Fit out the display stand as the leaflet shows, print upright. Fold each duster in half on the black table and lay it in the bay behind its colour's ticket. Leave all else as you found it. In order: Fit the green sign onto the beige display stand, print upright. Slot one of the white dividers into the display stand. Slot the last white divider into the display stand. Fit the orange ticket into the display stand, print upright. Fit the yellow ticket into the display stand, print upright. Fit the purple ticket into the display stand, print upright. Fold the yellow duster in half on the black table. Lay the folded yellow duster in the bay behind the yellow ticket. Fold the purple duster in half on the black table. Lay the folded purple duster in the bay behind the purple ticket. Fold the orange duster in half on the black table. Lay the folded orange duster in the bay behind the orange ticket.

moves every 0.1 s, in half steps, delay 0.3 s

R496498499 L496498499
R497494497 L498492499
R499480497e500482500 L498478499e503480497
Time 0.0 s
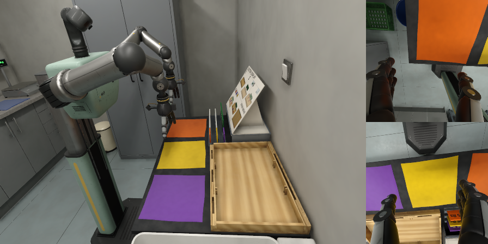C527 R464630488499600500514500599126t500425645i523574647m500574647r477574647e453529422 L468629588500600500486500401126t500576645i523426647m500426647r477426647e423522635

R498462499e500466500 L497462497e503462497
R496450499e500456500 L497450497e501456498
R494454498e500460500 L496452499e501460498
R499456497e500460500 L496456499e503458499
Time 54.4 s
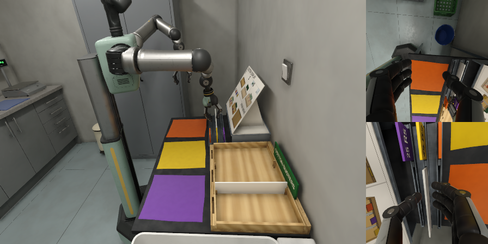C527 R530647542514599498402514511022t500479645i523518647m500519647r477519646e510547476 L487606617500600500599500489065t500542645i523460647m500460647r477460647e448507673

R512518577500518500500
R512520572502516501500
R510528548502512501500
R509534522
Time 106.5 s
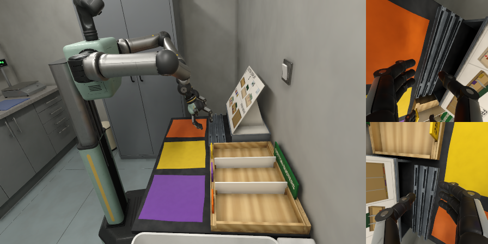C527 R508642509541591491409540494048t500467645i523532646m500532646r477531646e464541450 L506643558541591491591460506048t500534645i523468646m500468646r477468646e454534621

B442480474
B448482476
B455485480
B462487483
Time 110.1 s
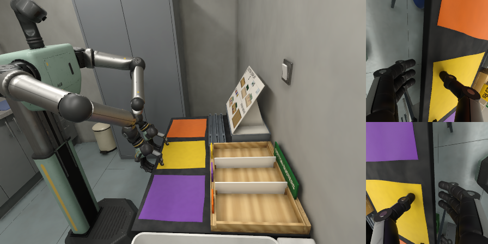C527 R442675471540591495409541510052t500463645i523532646m500532646r477531646e401562414 L447675518551586494585448491052t500538645i523468646m500468646r477468646e420563580

R452500504t500514499 L460500505t500487499
R465492502499500502500t500515499 L467496503t500486499
R480486501499500497500t500515498 L478492501501500498500t500486498
R497490501498500487500t500512498 L491490501499500491500t500488498
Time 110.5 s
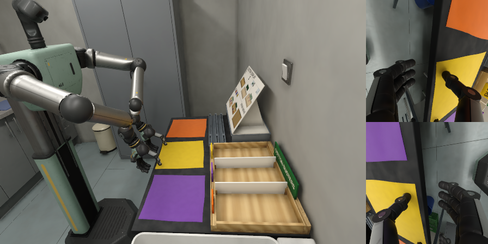C527 R436675472540592496409540511057t500457646i523532646m500532646r477531646e401563413 L441675518551586494585449491055t500540646i523468646m500468646r477468646e420565581

R509498499498500476500t500503499 L503488499498500487500
R511502500496500469500t500496500 L511490500499500480500t500501500
R513502500496500464500 L511496498498500476500t500506500
R511502500496500464500t500495500 L511498500496500475500
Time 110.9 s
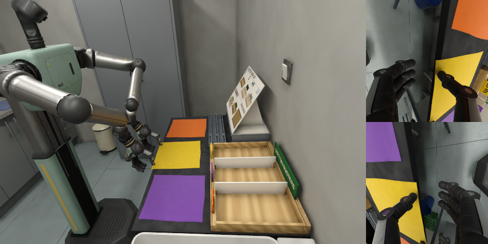C527 R433673472546589495412546510042t500472645i523532646m500532646r477531646e400563413 L438674519555583494583445491042t500528644i523468646m500468646r477468646e420565581

R510504497496500469500 L511498500496500475500t500505500
R507502498498500476500 L509498499499502480500
R506500500498500482500 L507498498498500487500
L504498499498500493500
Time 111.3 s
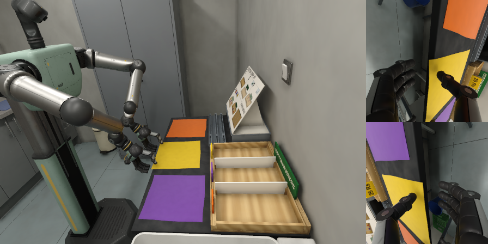C527 R436674472564576493424565509046t500468645i523532646m500532646r477531646e400566415 L441673518566574493574433492045t500531644i523468646m500468646r477468646e420566579

hold
R498498499
hold
hold
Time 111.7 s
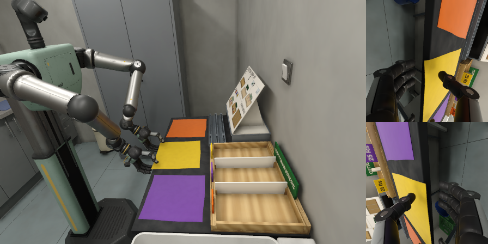C527 R438674471574567492433574507048t500466645i523532646m500532646r477531646e403565421 L443673518574567492566426493048t500533644i523468646m500468646r477468646e421565574

hold
Rt500503500i500497500m500497500r500497500 Lt500497500i500503500m500503500r500503500
Rt500504500i500496500m500495500r500496500 Lt500496500i500504500m500504500r500504500
Rt500504500i500495500r500496500 Li500504500m500504500r500504500
Rt500504500i500496500m500495500r500495500 Lt500496500i500504500m500504500r500504500
Rt500504500i500496500m500495500r500496500 Lt500496500i500504500m500504500r500504500
Rt500504500i500496500m500495500r500496500 Li500504500m500504500r500504500
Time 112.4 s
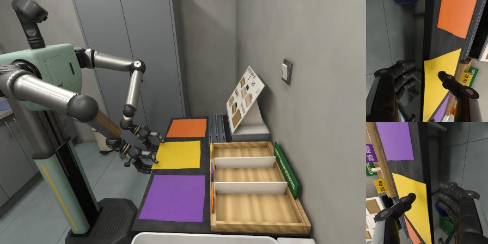C527 R438674471574567492433574507043t500469645i523530646m500529646r477529646e403565421 L443673518574567492566426493043t500531644i523470646m500470646r477470646e421565574

Rt500504500i500496500m500495500r500496500 Lt500496500i500504500m500504500r500504500
Rt500504500i500496500m500496500r500496500 Li500504500m500504500r500504500
Rt500504500i500496500m500496500r500496500 Lt500496500i500504500m500504500r500504500
Rt500504500i500496500m500496500r500496500 Li500504500m500504500r500504500
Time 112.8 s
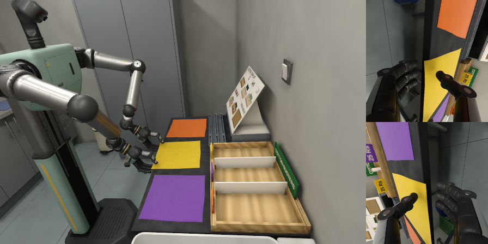C527 R438674471574567492433574508033t500473645i523525646m500523646r477524646e403565421 L443673518574567492566426493035t500527644i523475646m500475646r477475646e421565574

Rt500504500i500496500m500496500r500496500 Lt500496500i500504500m500504500r500504500
Rt500504500i500496500m500496500r500496500 Li500504500m500504500r500504500
Rt500504500i500496500m500496500r500496500 Lt500497500i500504500m500504500r500504500
Rt500504500i500496500m500496500r500496500 Lt500497500i500504500m500504500r500504500
Rt500504500i500496500m500495500r500496500 Lt500497500i500504500m500504500r500504500
Rt500504500i500496500m500495500r500496500 Lt500497500i500504500m500504500r500504500
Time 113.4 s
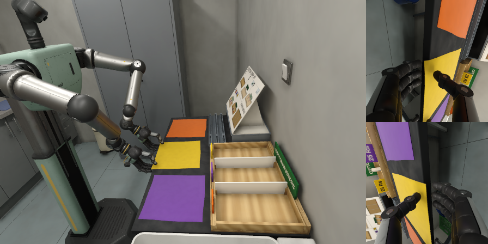C527 R438674471574567492433574508018t500480645i523517646m500516646r477517646e403565421 L443673518574567492566426493021t500521644i523482646m500482646r477482646e421565574

Rt500504500i500496500m500495500r500496500 Lt500497500i500504500m500504500r500504500
Rt500504500i500496500m500495500r500496500 Lt500497500i500504500m500504500r500504500
Rt500504500i500496500m500495500r500496500 Lt500497500i500504500m500504500r500504500
Rt500505500i500496500m500495500r500496500 Lt500497500i500504500m500504500r500504500
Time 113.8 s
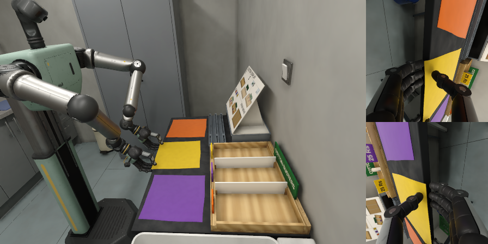C527 R438674471574567492433574508009t500484645i523513646m500510646r477512646e403565421 L443673518574567492567426493013t500518644i523487646m500487646r477487646e421565574

Rt500505500i500496500m500495500r500495500 Lt500497500i500504500m500504500r500504500
Rt500501500i500496500m500499500r500495500 Lt500497500i500504500m500504500r500504500
Rt500501499i500496500r500495500 Lt500497500i500504500m500504500r500504500
Ri500495500m500500499r500495500 Lt500497501i500504500m500504500r500504500
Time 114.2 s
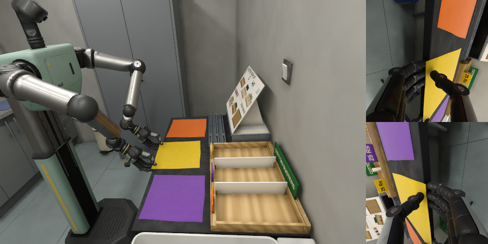C527 R438674471574567492433574508004t500485646i523508646m500506647r477507646e403565421 L443673518574567492566426493006t500515644i523491646m500491646r477491646e421565574

Ri500495500r500501500 Lt500497501i500505500m500505500r500505500
Ri500495500r500501500 Lt500496500i500505500m500505500r500505500
Rt500507498i500499499m500497499r500497499 Lt500495500i500501500m500505500
Rt500508497i500499498 Lt500498499m500503499r500501499
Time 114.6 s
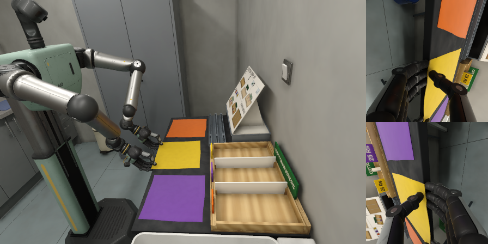C527 R437674471574567492433574507004t500484646i523504647m500505646r477504647e403565421 L443673518574567492566426493000t500512645i523496647m500495647r477496647e421565574

Rr500496499 L500498500t500492497i500504498m500505497r500504498
Lm500506497
Ri500499500 Li500504499
R500498500
R500496500
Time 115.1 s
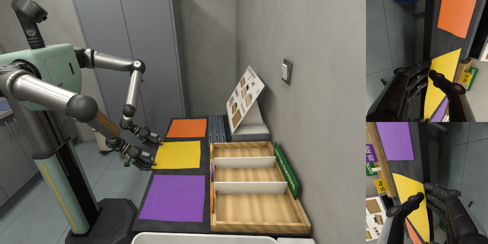C527 R437674471574567492433574507001t500485645i523503645m500504646r477504647e403565421 L443673518574567492567426493000t500512646i523497647m500495648r477497647e421565574

R500496500
R500496500 L498496499
R497492501 L497494501
R496490501 L496490501r500503499
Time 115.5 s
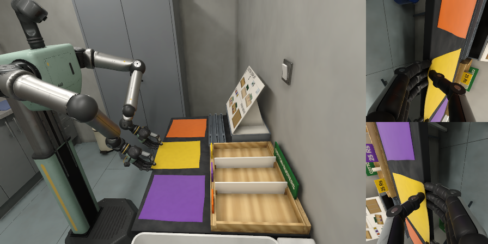C527 R437674471573567492433574507000t500487645i523503646m500504646r477504647e403565420 L443673518574567492567426493000t500512646i523498647m500495648r477498646e421565574

R492488499 L494488500
R494490500m500497499 L493490502
R496494501t500505499r500498499 L493494502t500493497i500502499
Rt500505498i500499500m500496499 Lt500492497m500508497r500502499
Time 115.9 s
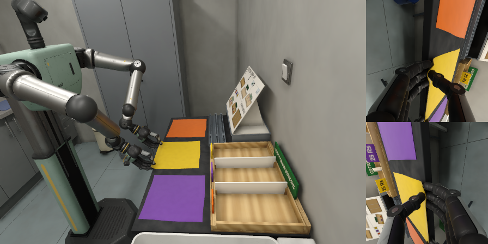C527 R437672471573567492433574507000t500488644i523502646m500505646r477501646e402565419 L443671518574567492566426493000t500510645i523500646m500494648r477500646e421565576

Rt500506498i500498499m500495498r500497499 Lt500492496i500502499
Rt500507497i500497499m500494498r500497499 Lt500491496m500509496r500503499
Rt500508497 Lt500490496i500502499m500510496
Rt500508496i500498499m500493497r500497498 Lt500490495r500503498
R493496502501500503500t500509496i500498499r500497498 L494496500501500503500t500489495i500502499m500511495r500503498
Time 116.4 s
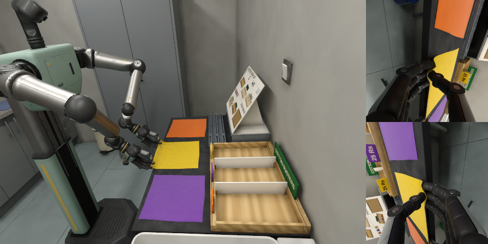C527 R437671471574567492433574507000t500489644i523501646m500505647r477500646e402565418 L442670518574567492567426493000t500510645i523502645m500494648r477501646e420565576

R482492502502500507500t500510496i500498499m500492497r500496498 L484492503501500509500t500489495m500512495r500504498
R471486502501500515500m500491497 L471488502501498515500t500488494i500502499
R460480505502500524500t500511495i500498500 L458482504502498524500m500513495
R451478506502500529500m500490496r500497499 L451478506504500529500t500487494e477532551
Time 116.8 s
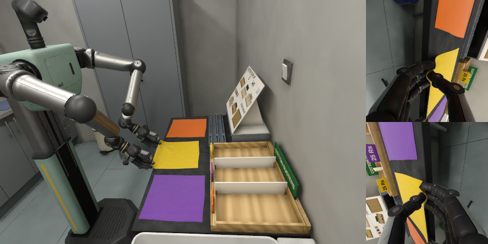C527 R436671472573568492432573508000t500490644i523498644m500505647r477498645e401565416 L441670518573568492568427492000t500508644i523504644m500493649r477502645e420566578

R447476504504500531500t500511495e465536468 L449474507504500531500
R445476504503500533500i500499499r500496499 L447474506503500533500m500513494
R447474504503500533500i500499499 L447476506505500534500i500501500r500503499
R449476505503500533500e516478510 L450478508505500532500e513474488
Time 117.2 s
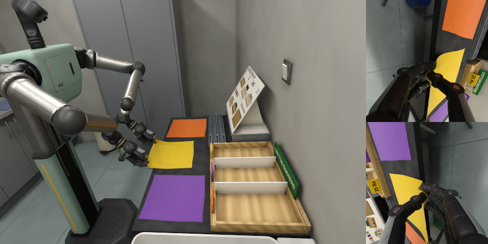C527 R427667473559581494420559509000t500491644i523497644m500505647r477497645e392573406 L432666519559581493580441491000t500507644i523505644m500493649r477503644e415572589

R452478504502500530500t500511495e529456513 L453478506504500529500e523452485
R459482502501500526500e528456512 L460480505503498527500e518452485
R467486503501500520500e518466509 L467486503503500520500e514466490
R478492501500500513500e511478506 L480492503502500511500e508480495
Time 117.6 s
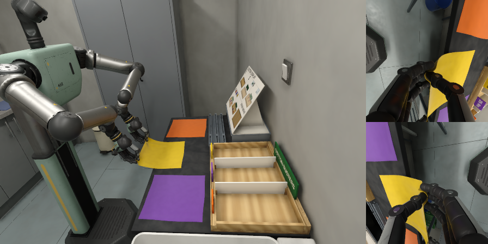C527 R415662474538592497408538510000t500491644i523496643m500505647r477497645e394570407 L421662520538592495592462490000t500507644i523506644m500493649r477503645e417568588

L490496503
R498498499 L497498501501500503500
hold
hold
